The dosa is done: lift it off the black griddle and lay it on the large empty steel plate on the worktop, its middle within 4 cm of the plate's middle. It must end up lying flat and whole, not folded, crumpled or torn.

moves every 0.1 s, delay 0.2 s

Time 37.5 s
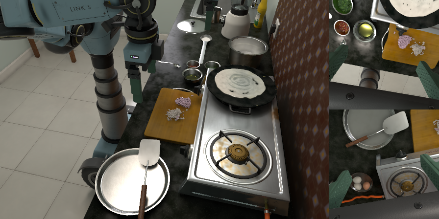C545 R488599373500600501523499597110e415559382 L544608481499600500477500403110e515566548

hold
R499502500500499500500
R497506499500497500500
R494513497500492500500
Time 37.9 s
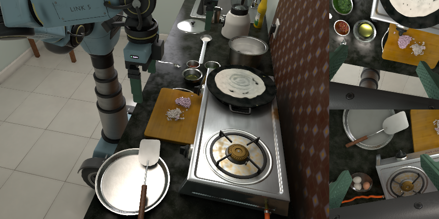C545 R488599373500600501522499597110e415559382 L544608481499600500477500403110e515566548

R490520496500488500500
R486526495500485500500
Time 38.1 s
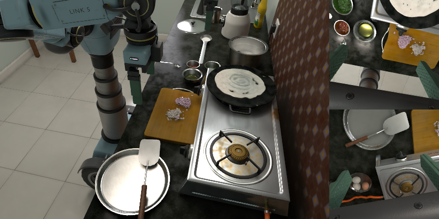C545 R487602373500600501517499599110e414561381 L544608481499600500477500403110e515566548

R484530494500482500500
R484532493500481500500
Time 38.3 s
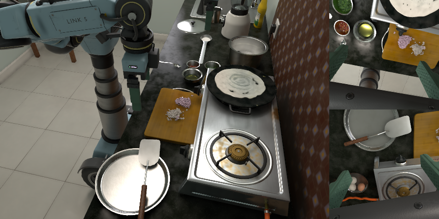C545 R484607372500600501506499600110e411566378 L544608481499600500477500403110e515566548

R484533493500481501500
R484532494500482501500
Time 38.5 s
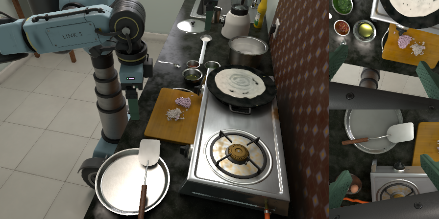C545 R480614370500600501492500600110e407574375 L544608481499600500477500403110e515566548

R485531494500482500500
R489530494500481500500e503571492
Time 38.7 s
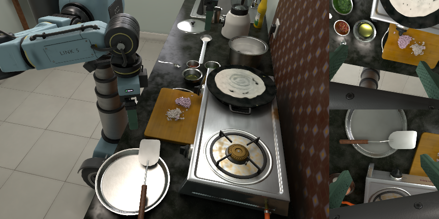C545 R477621369500600500478499598110e404584373 L544608481499600500477500403110e515566548

R492529494500481501500e505562498
R492529492500481501500e499540502
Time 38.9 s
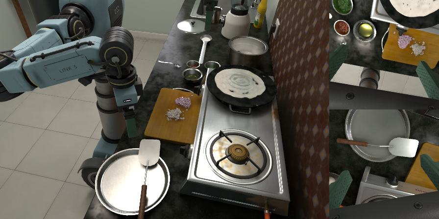C545 R475626368501600500468500595110e404591372 L544608481499600500477500403110e515566548

R492527491500481501500e494522503
R495525491499481500500e491512503
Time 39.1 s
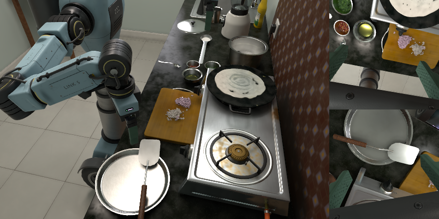C545 R473634366500600501451499587110e405609371 L544609481499600500477500403110e515567548

R500524490499481500500e492505502
R502523489500481500500e495501501
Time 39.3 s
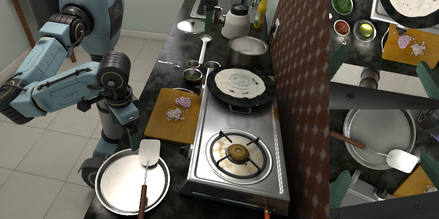C545 R471639364500600500439500580110e403612372 L544608481499600500477500403110e515566548

R504521489500481500500
R507520488500481500500
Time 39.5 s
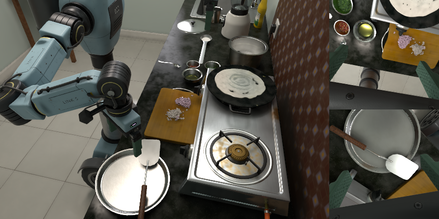C545 R472645362500600500429500570110e402613372 L544608481499600500477500403110e515566548

R509519487499482500500
R511518487499482500500
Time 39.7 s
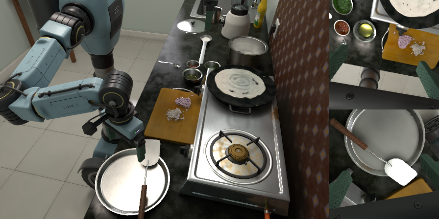C545 R473649359500600501419499559110e402611372 L544608481499600500477500403110e515566548

R513517488500481500500
R513516487500481500500
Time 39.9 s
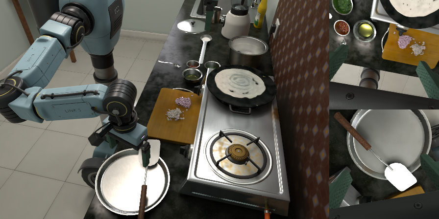C545 R475653357499600500412500548110e403607372 L544608481499600500477500403110e515566548

R513516486500481499500
R513516487500482499500
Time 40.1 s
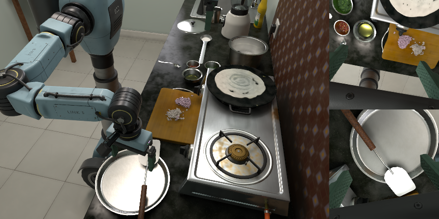C545 R478657354499600500406499534110e406597371 L544608481499600500477500403110e515566548

R513514488500483500500
R511511491499487500500
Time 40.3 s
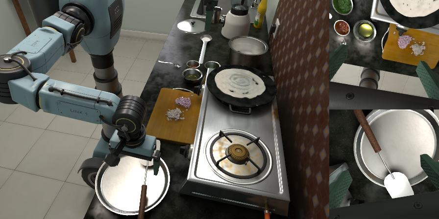C545 R481660351500600500402500521110e411589371 L544608481499600500477500403110e515566548

R507507495499491499500
R503504497500495499500
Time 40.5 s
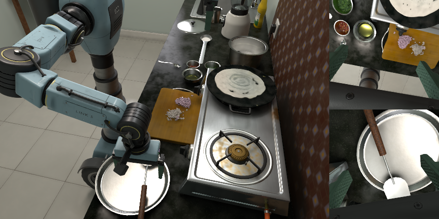C545 R483663349499600500401499511110e416586371 L544608481499600500477500403110e515566548

hold
hold
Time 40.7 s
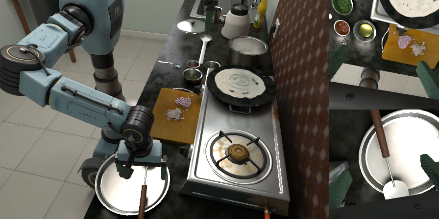C545 R484664348500600500400500507110e416586371 L544608481499600500477500403110e515566548

hold
R500500500
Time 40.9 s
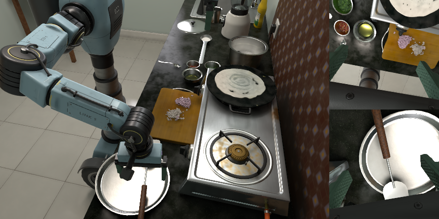C545 R484664348500600500400500506110e417586371 L544608481499600500477500403110e515566548

hold
R498500497
R493499494499501500500
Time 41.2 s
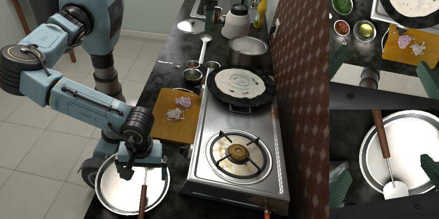C545 R484664348500600500400500506110e417586371 L544608481499600500477500403110e515566548

R488498490499502500500
R485499488499503500500
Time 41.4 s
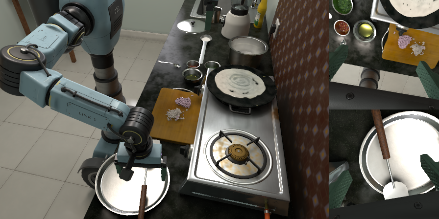C545 R483664347500600499400500507110e416587371 L544608481499600500477500403110e515566548

R483501487499503500500
R482504488499502500500
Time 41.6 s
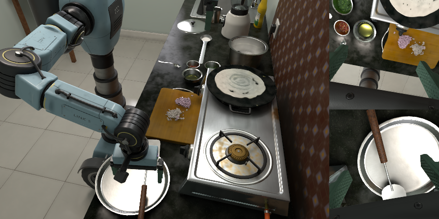C545 R480663344500600499400500509110e412590371 L544608481499600500477500403110e515566548

R483507489499502500500
R486510492500502500500
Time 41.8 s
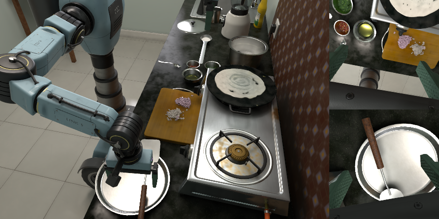C545 R476664342500600498401501511110e408595371 L544608481499600500477500403110e515566548

R491512497501502501500e492530501 Le500500499
R497514501e498531502
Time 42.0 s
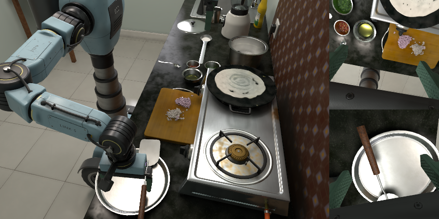C545 R473666340501600498401501512110e405602371 L544608481499600500477500403110e515566548

R504514505501499500500e502533503
R508514508501498500500e506533504
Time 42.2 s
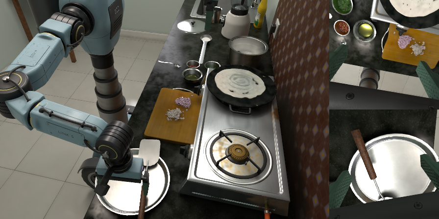C545 R472669340500600499401500513110e404608371 L544608481499600500477500403110e515567548

R514511510501497500500e512529504
R517509512501497501500e516528505
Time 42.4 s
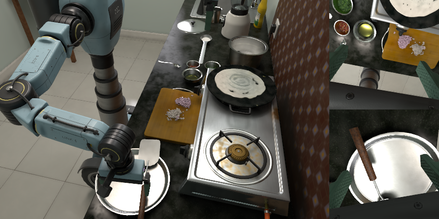C545 R474672341500600500401500512110e405615372 L544608481499600500477500403110e515566548

R518506511500497500500e516524505
R517504510500497500500
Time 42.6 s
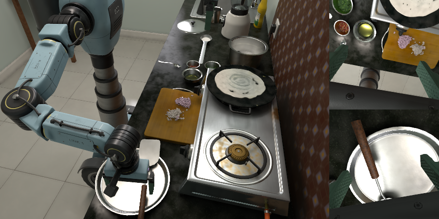C545 R477674344500600500400500509110e409621373 L544608481499600500477500403110e515566548

R513501508500498500500
R509500505
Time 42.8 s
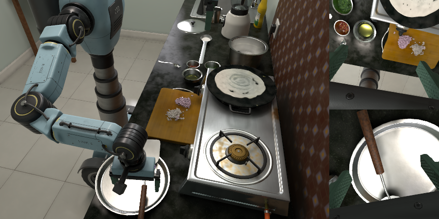C545 R481675346500600500400500507110e412625374 L544608481499600500477500403110e515566548

R505501503
hold
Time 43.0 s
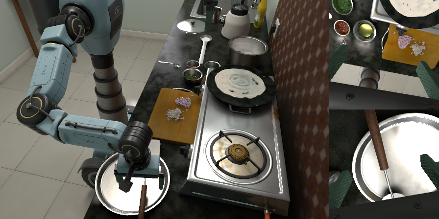C545 R483675347500600500400500506110e414626374 L544608481499600500477500403110e515566548

R500500500
hold
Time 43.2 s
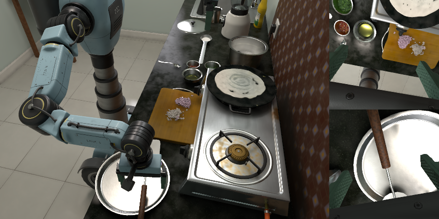C545 R484675348500600500400500506110e415627375 L544608481499600500477500403110e515566548

hold
R500505500500499500460
R500512499500499500460
R500521499500500500460
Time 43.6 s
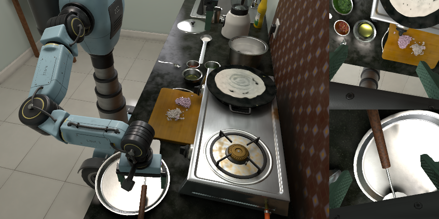C545 R484675348500600500400500506109e414627375 L544608481499600500477500403110e515566548

R500527500500500500460
R500528500500500500466
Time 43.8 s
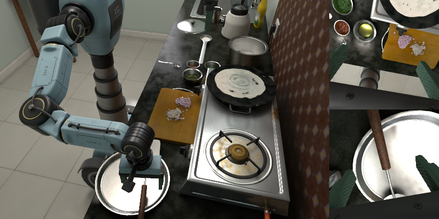C545 R484678347500600500400500506081e415629375 L544608481499600500477500403110e515566548

R500524500
R500518500
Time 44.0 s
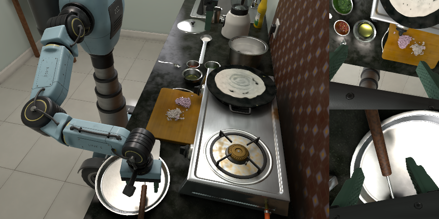C545 R484685347500600500400500506052e415631376 L544608481499600500477500403110e515566548

R499513500
R500507500
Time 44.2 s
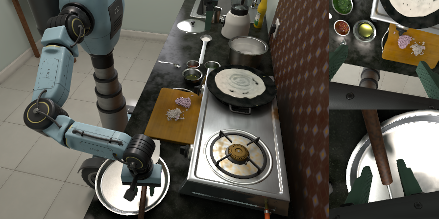C545 R484690347500600501400500506040e415633377 L544608481499600500477500403110e515566548

R500503500
hold
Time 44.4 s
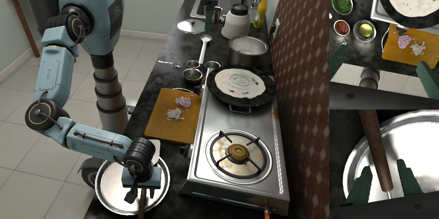C545 R484692347500600500400500506040e415633377 L544608481499600500477500403110e515566548

hold
R500500500500500500460
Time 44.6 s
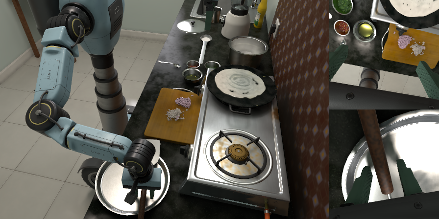C545 R484692347500600500400500506040e415634377 L544608481499600500477500403110e515566548

hold
hold
hold
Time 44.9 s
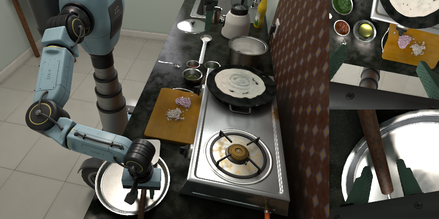C545 R484692347500600500400500506026e415634377 L544608481499600500477500403110e515566548

hold
hold
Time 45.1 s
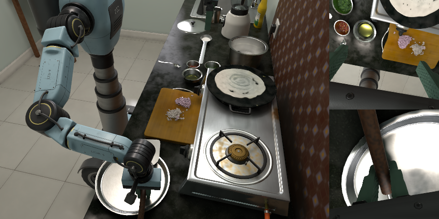C545 R484692347500600500400500506017e415634377 L544608481499600500477500403110e515566548

R500497500 L500500501
R499492501 L500500503
R498483501 L500500504
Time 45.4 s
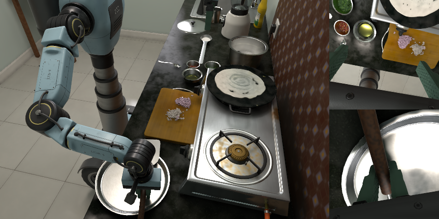C545 R484692347500600500400500506017e415633377 L544608481499600500477500403110e515566548

R496472501 L500500506
R495462502 L499500508
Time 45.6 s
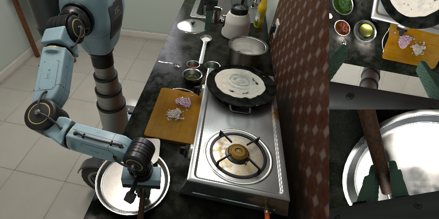C545 R483689348500600500400500506017e414632376 L544608481499600500477500403110e515566549

R495454505500502500500 L499500511
R497451513500505500500e493483495 L499500514
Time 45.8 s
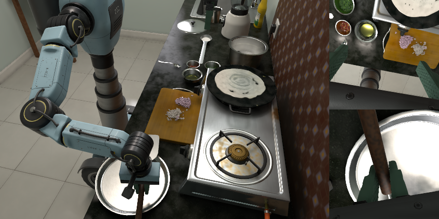C545 R482681348500600500400500506017e412628375 L544608483499600500477500403110e516566551

R499453522499509500500e494481495 L500500517
R503460531499513501500e498476494 L500500520
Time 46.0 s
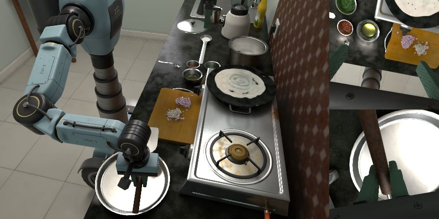C545 R481670350500600500400500509017e411623374 L544608486499600500477500403110e516566554

R506466537499516501500e502478495 L499499522
R507473541499518501500e506488497 L499500523
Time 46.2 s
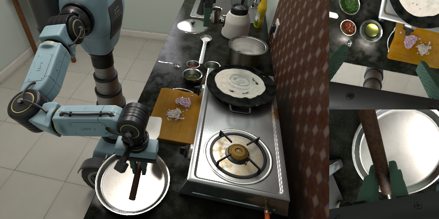C545 R482661356500600498402500518017e410618372 L544609490500600500477500403110e517566559

R507477542498518501500e510493498 L499500523
R507481542498518501500e515497499 L499500522
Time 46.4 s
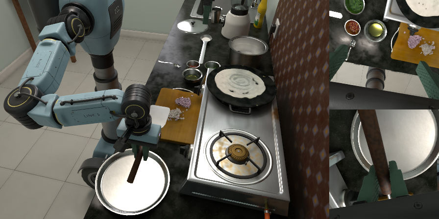C545 R483655365499600497405500531017e411615372 L543608495500600500477500403110e517566564

R508483542499518501500e520500500 L500499521
R508486542499518502500e525503501 L500500518
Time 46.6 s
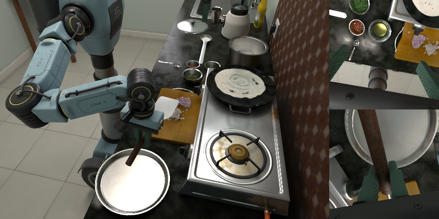C545 R485651374497600495410500544017e414614371 L543608500500600500477500403110e517566569

R508487542498518503500e527501501 L500500515
R507489542498518503500e529495502 L499500512
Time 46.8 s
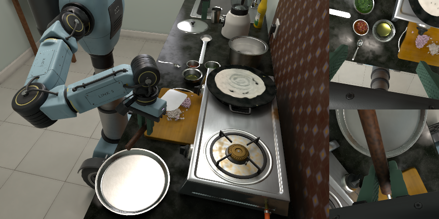C545 R487647383495600494417499555017e419615371 L543608504500600500477500403110e517566573

R507490541498519502500e530489503 L499500509
R507490541498519502500e529486503 L500500506
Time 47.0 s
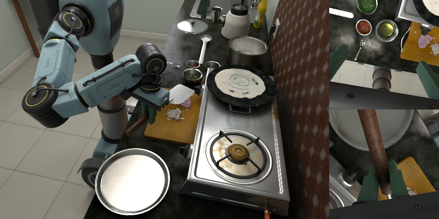C545 R488645392492599493425499566017e426614372 L543608507499600500477500403110e517566576

R507490542498518503500e532484505 L500501505
R508491542498518503500e535484508
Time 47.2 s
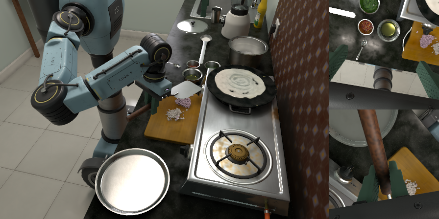C545 R490643401489599492435499576017e432611372 L543608508499600500477500403110e517566577

R508492542498518503500e535484510 L500500502
R509494539498517503500e533483511
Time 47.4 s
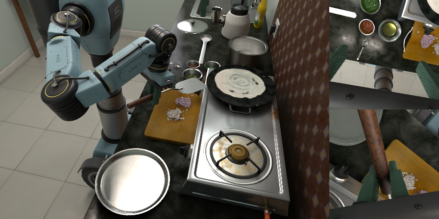C545 R491641410486599492445499584017e440608374 L543608509499600500477500403110e517566578

R510495535498515504500e533481513
R510499526498510504500e527486512
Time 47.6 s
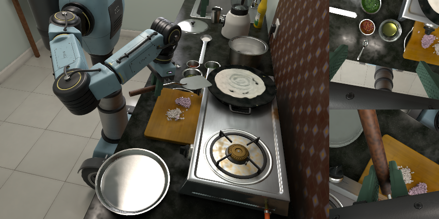C545 R493640419482598492456500590017e447604376 L543608509499600500477500403110e517566578

R509503514498505503500e518492509 Le500500500
R507504505499502502500e509495505
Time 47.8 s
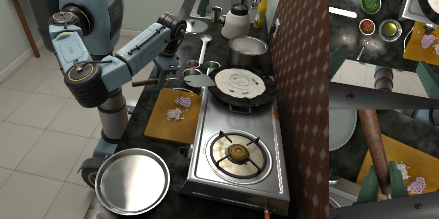C545 R496639425478597491464500593017e454601379 L543608509499600500477500403110e517566578

R503503501500500501500
hold
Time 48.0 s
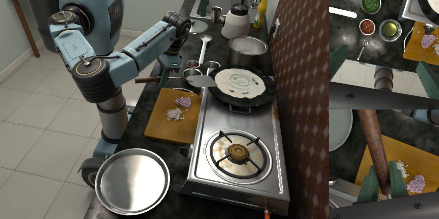C545 R497640426477597491465500594017e455600380 L543609509499600500477500403110e517566578

hold
hold
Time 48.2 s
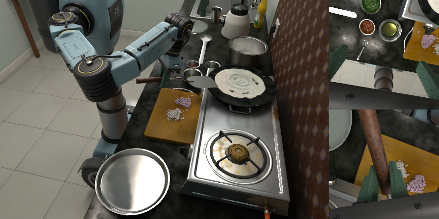C545 R497640426476597491465500594017e456599381 L543608509499600500477500403110e517566578

R501502499500500501500
R502504498e501497501
R503508497499500502500e503496502
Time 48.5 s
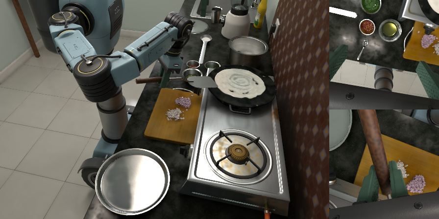C545 R497640426476597491465500594017e456600381 L543608509499600500477500403110e517566578

R504510497499500502500e503497502
R504511498499500502500e502498501
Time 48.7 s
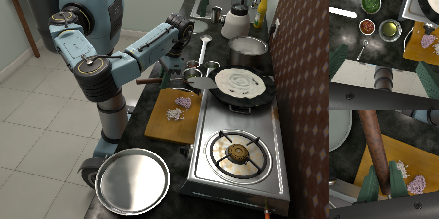C545 R498642426475596491465500594017e457599381 L543608509499600500477500403110e517566578

R503510499e503499502
R502508500e501496501
